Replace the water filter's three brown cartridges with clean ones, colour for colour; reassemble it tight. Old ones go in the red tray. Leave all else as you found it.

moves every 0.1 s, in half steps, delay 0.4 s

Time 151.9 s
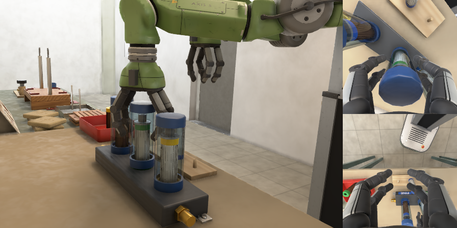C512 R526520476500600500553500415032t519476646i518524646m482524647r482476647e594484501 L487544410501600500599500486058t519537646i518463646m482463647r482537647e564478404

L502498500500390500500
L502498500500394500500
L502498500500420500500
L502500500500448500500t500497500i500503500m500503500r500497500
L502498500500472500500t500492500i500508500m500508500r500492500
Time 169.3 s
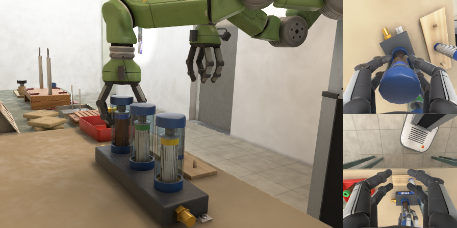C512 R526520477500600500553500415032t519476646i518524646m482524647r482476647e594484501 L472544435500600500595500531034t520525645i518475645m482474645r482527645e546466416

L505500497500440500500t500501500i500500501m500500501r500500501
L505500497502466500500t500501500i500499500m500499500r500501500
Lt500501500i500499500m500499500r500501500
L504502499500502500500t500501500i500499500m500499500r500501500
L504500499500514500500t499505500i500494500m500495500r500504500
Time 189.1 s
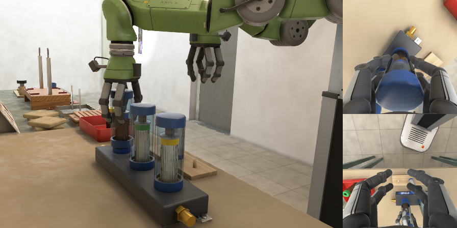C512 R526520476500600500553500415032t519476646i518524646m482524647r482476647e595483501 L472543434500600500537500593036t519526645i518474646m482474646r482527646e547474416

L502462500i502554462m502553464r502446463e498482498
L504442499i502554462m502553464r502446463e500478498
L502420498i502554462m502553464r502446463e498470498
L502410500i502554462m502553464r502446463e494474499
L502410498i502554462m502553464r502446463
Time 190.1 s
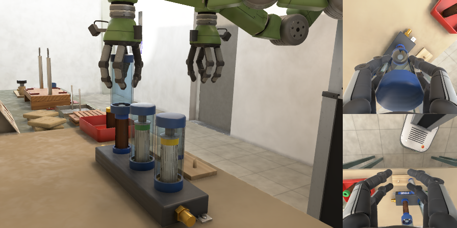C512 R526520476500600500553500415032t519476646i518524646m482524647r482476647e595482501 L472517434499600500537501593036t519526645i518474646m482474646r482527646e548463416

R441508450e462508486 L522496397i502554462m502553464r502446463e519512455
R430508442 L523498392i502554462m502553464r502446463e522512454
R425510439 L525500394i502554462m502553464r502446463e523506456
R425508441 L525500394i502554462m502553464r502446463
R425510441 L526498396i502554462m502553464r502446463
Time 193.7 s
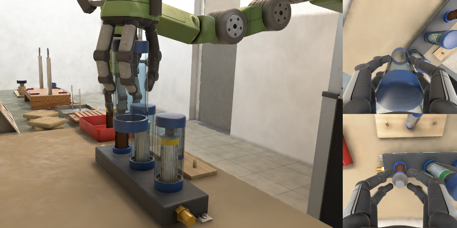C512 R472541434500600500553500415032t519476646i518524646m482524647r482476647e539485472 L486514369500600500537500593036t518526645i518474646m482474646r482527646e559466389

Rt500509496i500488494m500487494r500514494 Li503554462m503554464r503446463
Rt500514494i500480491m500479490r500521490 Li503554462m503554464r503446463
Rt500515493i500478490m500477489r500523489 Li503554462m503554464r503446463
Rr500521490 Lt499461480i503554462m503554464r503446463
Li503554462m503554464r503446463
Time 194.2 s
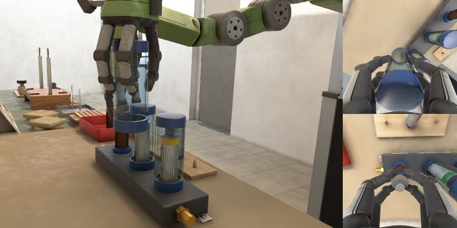C512 R472542434500600500553500415010t519487646i518513646m482513646r482487646e540485472 L486514369500600500537500593036t518526645i518474645m482474646r482527645e559466389

Rt499513494i500479490m500478489r500522489 Li503554462m503554464r503446463
Rt499514494 Li503554462m503554464r503446463
Rt499514493i500478489m500477488r500523488 Li503554462m503554464r503446463
R503492503t499515493r500524488 Li503554462m503554464r503446463
Ri500477488m500476487r500524487 Li503554462m503554464r503446463
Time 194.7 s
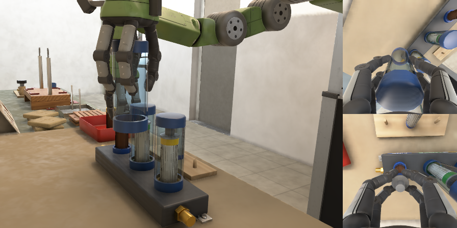C512 R472542434500600500553500415005t519490645i518511645m482511645r482489645e540485472 L486514369500600500537500593036t518526645i518474645m482474646r482527645e559466389

Rt499516492i500476487m500475486r500526486 Li503554462m503554464r503446463
Rt499517490i500474485m500473484r500528484 Li503554462m503554464r503446463
Rt499517491i500474486m500473485r500527485 Li503554462m503554464r503446463
R502492502t499516492i500475487m500474486 Li503554462m503554464r503446463
R502484502 Li503554462m503554464r503446463
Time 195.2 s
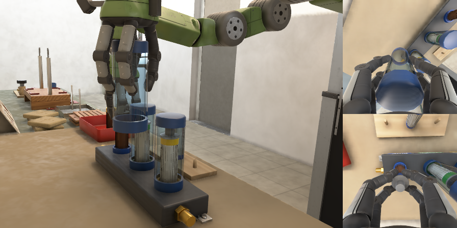C512 R472542434500600500553500415004t519490645i518511645m482511645r482490645e540485472 L486514369500600500537500593036t518526645i518474645m482474646r482527645e559466389

R502472502 Li503554462m503554464r503446463
R502462502 Li503554462m503554464r503446463
R502452502t499515492i501476487m501475486r501525486 Li503554462m503554464r503446463
R503426503i501477488m501476487r501524487 Li503554461m503554463r503446462
R504410507t498514493i501478489m501477488 Li503554461m503554463r503446462
R504434526 Li503554461m503554463r503446462
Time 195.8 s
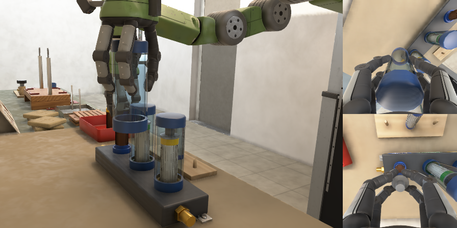C512 R472538434500600500553500415004t520490645i518511645m482510645r482490645e540484472 L486515369500600500537500593036t518526645i518474645m482474646r482527645e560466389

R498460548 L500498502i503554462m503554464r503446463
R497480577 Li503554462m503554464r503446463
R493492598 Li503554461m503554463r503446462
R494498610 Li503554461m503554463r503446462
R496498612 Li503554461m503554463r503446462
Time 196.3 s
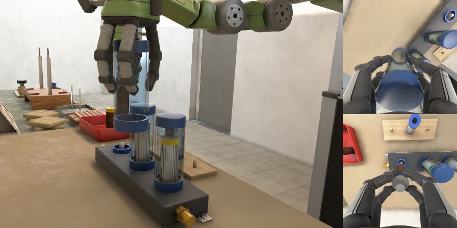C512 R472521439499600500553500415004t519490645i518511645m482511645r482490645e539476474 L486514369500600500537500593036t518526645i518474645m482474646r482527645e559466389

R496498612 Li503554461m503554463r503446462
R494500610 Li503554461m503554463r503446462
R494500608 Li503554461m503554463r503446462
R494500608 Li503554461m503554463r503446462
R494498608 Li503554461m503554463r503446462
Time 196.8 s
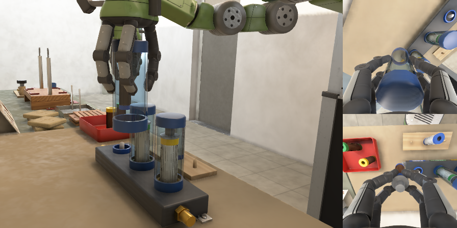C512 R470519468500600500553500415004t519490645i518511645m482511645r482490645e542477487 L486514370500600500537500593036t518526645i518474645m482474646r482527645e559466389

R496498601 Li503554461m503554463r503446462
R497498579 Li503554461m503554463r503446462
R499498551 Li503554461m503554463r503446462
R501498524 Li503554461m503554463r503446462
Li503554461m503554463r503446462
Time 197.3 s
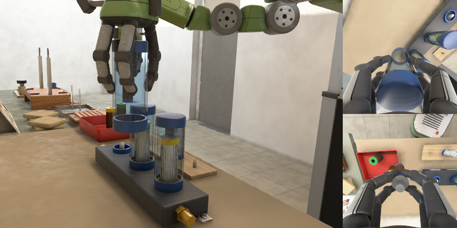C512 R467520497500600500553500415004t519490645i518511645m482511645r482490645e542476498 L486514370500600500537500593036t518526645i518474645m482474646r482527645e559466389

Li503554461m503554463r503446462
Li503554461m503554463r503446462
Li503554461m503554463r503446462
Li503554461m503554463r503446462
Li503554461m503554463r503446462
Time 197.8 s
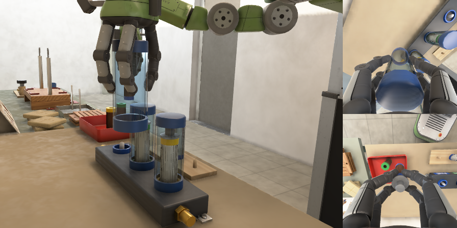C512 R467520504500600500553500415004t519490645i518511645m482511645r482490645e542476500 L486514370500600500537500593036t518526645i518474645m482474646r482527645e559466389

R502500500 Li503554461m503554463r503446462
Li503554461m503554463r503446462
Ri501478489m501477488r501524488 Li503554461m504554463r503446462
R504498499i501478489m501477488r501524488 Li503554461m504554463r503446462
R504498499i501478489m501477488r501524488 Li503554461m504554463r503446462
R504504499i501478489m501477488r501524488 Li503554461m504554463r503446462
R502520498i501478489m501477488r501523487 Li503554461m504554463r503446462
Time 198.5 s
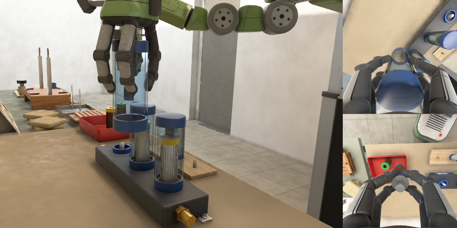C512 R467520504500600500553500415004t519490645i518511645m482511645r482490645e542476500 L486514370500600500537500593036t518526645i518474645m482474646r482527645e559466389

R502544498i501479489m501478488r501523487 Li503554461m504554463r503446462
R502568500i501479489m501478488r501523487 Li503554461m504554463r503446462
R504586499i501479489m501477488r501523488e510534500 Li503554461m504554463r504446462
R504590499i501478489m501477488r501523488 Li503554461m504554463r504446462
R504582499i501478489m501477488r501524488 Li503554461m504554463r504446462
R502560500i501478489m501477488r501524487 Li503554461m504554463r504446462
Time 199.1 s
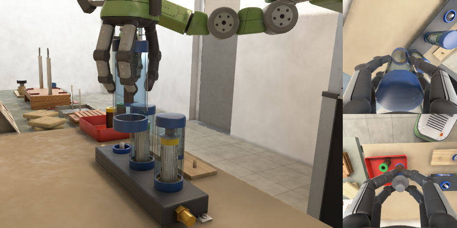C512 R467530504501600500553500415005t519490645i518511645m482511645r482490645e542482500 L486514370500600500537500593036t518526645i518474645m482474646r482527645e559466389

R502538500t499508497i501487495m501487494r501514494 Li503554461m504554463r504446462
R502522502t500501500i500499500m500499500r500501500 Li503554461m504554463r504446462
R504514501t500499500i500501500m500501500r500499500 Li504554461m504554463r504446462
Rt500499500i500501500m500501500r500499500 Li504554461m504554463r504446462
Rt500498499i500501499m500501499r500499499 Li504554461m504554463r504446462
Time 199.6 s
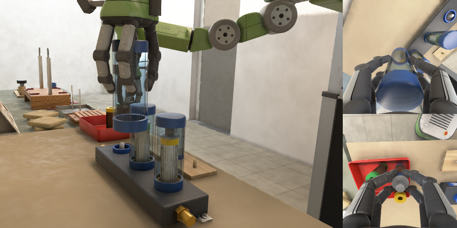C512 R467549504501600500553500415005t519490645i518511645m482511645r482489645e544489500 L486514370500600500537500593036t518526645i518474645m482474646r482527645e559466389

Rt500498500i500502500m500502500r500498500 Li504554461m504554463r504446462
Rt499490500i500509500m500509500r500491500 Li504554461m504554463r504446462
Rt499488501i500512501m500511501r500488501 Li504554461m504554463r504446462
R502494500m500510501 Li504554461m504554463r504446462
R502482500t500497501i500504501m500504501r500496501 Li504554461m504554463r504446462
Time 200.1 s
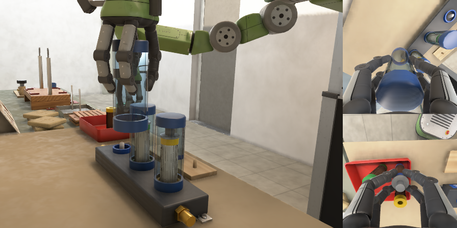C512 R467551504500600500553500415010t520487645i518514645m482513645r482487646e544490500 L486514370500600500537500593036t518526645i518474645m482474646r482527645e559466389

R500472498i500500501 Li504554461m504554463r504446462
R495470495t500501500m500499500r500501500 Li504554461m504554463r504446462
R488472492i500499500 Li504554461m504554463r504446462
R483480489 Li504554461m504554463r504446462
R486490491 Li504554461m504554463r504446462
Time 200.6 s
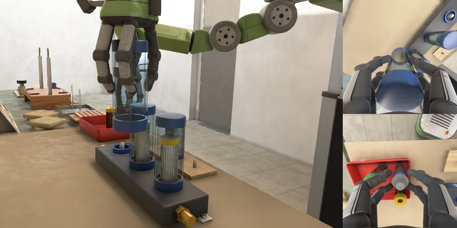C512 R467548504500600500553500415032t519477647i518524647m482524647r482476647e544489500 L486514370500600500537500593036t518526645i518474645m482474646r482527645e559466389

R495496495 Li504554461m504554463r504446462
Li504554461m504554464r504446462
Li504554461m504554464r504446462
Lt499462481i504554461m504554464r504446462
R502500500t500505500i500495500m500495500r500505500 Li504554461m504554464r504446462
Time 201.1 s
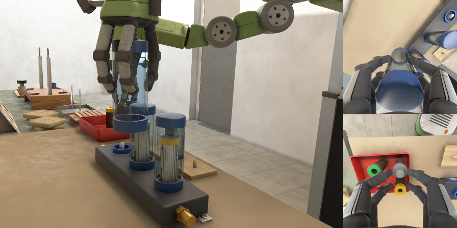C512 R463544501500600500553500415030t519477646i518523647m482523647r482477647e540486499 L486514370500600500537500593036t518526645i518474645m482474646r482527645e559466389

R502502498 Li504554461m504554464r504446462
R502502498i500495500m500495500r500505500 Li504554461m504554464r504446462
Rt500505500i500494500m500495500r500505500 Li504554461m504554464r504446462
Ri500494500m500495500r500505500 Li504554461m504554464r504446462
R502498502t500505500i500494500m500495500r500505500 Li504554461m504554464r504446462
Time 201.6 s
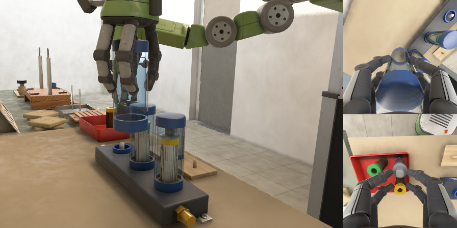C512 R463544501500600500553500415024t519481646i518520647m482520647r482480647e540486499 L486514370500600500537500593036t518526645i518474645m482474646r482527645e559466389

Rt499500500i500499500m500495500r500505500 Li504554461m504554464r504446462
Rt500502499i500496498m500498499r500502499 Li504554461m504554464r504446462
Rt500506498i500489496m500493497r500507497 Li504554461m504554464r504446462
Rt500511496i500484493m500488494r500513494 Li504554461m504554464r504446462
R502492500t500512495i500482493m500487494r500514494 Li504554461m504554464r504446462
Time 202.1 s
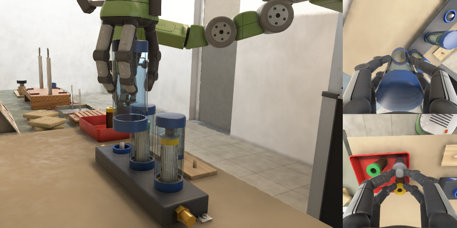C512 R463544501500600500553500415015t519485647i518515648m482513647r482487647e540486499 L486514370500600500537500593036t518526645i518474645m482474646r482527645e559466389

R502480500t500513495m500490496 Li504554461m504554464r504446462
R502464500 Li504554461m504554464r504446462
R504450499 Li504554461m504554464r504446462
R507446494 Li504554461m504554464r504446462
R515456484 Li504554461m504554464r504446462
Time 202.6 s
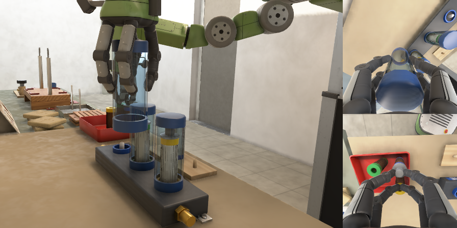C512 R463543501500600500553500415012t518486646i518514647m482506643r482494643e540485499 L486514370500600500537500593036t518526645i518474645m482474646r482527645e559466389

R527472465 Li504554461m504554464r504446462
R541486444 Li504554461m504554464r504446462
R552496429 Li504554461m504554464r504446462
R558500419 Li504554461m504554464r504446462
R561500416 Li504554461m504554464r504446462
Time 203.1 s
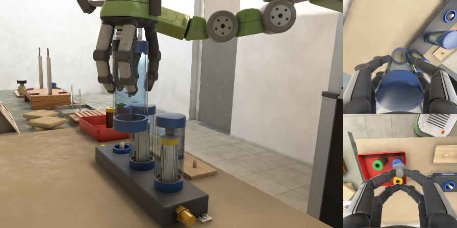C512 R466531497500600500553500415012t518486646i518514647m482506644r482494644e542482498 L486514370500600500537500593036t518526645i518474645m482474646r482527645e559466389

R560498419 Li504554461m504554464r504446462
R560498419 Li504554461m504554464r504446462
R560500419 Li504554461m504554464r504446462
R558500419 Li504554461m504554464r504446462
R560500419 Li504554461m504554464r504446462
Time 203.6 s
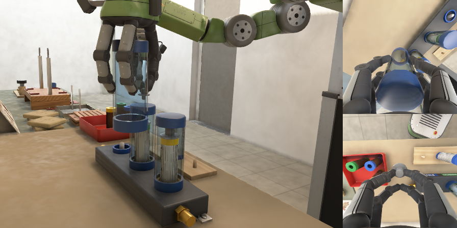C512 R481531476499600501553501415012t518486646i518514647m482506644r482494644e555486491 L486514369500600500537500593036t518526645i518474645m482474646r482527645e559466389

R558500419 Li504554461m504554464r504446462
R556500422 Li504554461m504554464r504446462
R549500436 Li504554461m504554464r504446462
R535500457 Li504554461m504554464r504446462
R521498475 Li504554461m504554464r504446462
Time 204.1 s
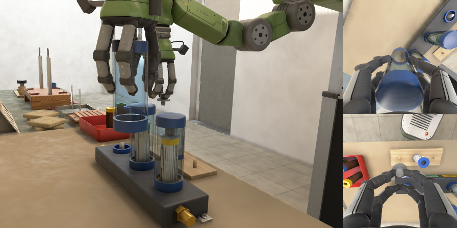C512 R496531453499600501553501415012t518486646i518514647m482506644r482494644e563488487 L486514369500600500537500593036t518526645i518474645m482474646r482527645e559466389

Li504554461m504554464r504446462
Li504554461m504554464r504446462
Li504554461m504554464r504446462
Li504554461m504554464r504446462
Li504554461m504554464r504446462
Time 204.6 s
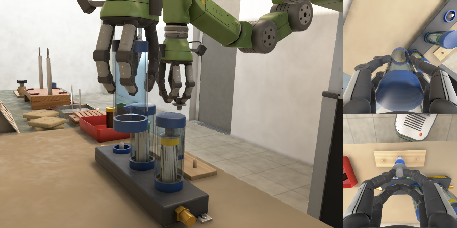C512 R504531442500600501553501415012t518486646i518514647m482506644r482494644e566489484 L486514369500600500537500593036t518526645i518474645m482474646r482527645e559466389

Li504554461m504554464r504446462
Li504554461m504554464r504446462
Li504554461m504554464r504446462
Li504554461m504554464r504446462
Li504554461m504554464r504446462
Li504554461m504554464r504446462
R500500502 Li504554461m504554464r504446462
R502510502 Li504554461m505554464r504446462
R502524502 Li504554461m505554464r504446462
R502530502e503510503 Li504554461m505554464r504446462
R502530502 Li504554461m505554464r504446462
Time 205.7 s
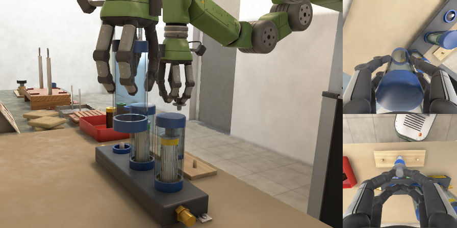C512 R504531442500600500553500415012t518486646i518514647m482506644r482494644e566489484 L486514369500600500537500593036t518526645i518474645m482474646r482527645e559466389

R503526503 Li504554461m505554464r504446462
R503524503 Li504554461m505554464r504446462
R502520502 Li504554461m505554464r504446462
R502518500 Li504554461m505554464r504446462
R502510502 Li504554461m505554464r504446462
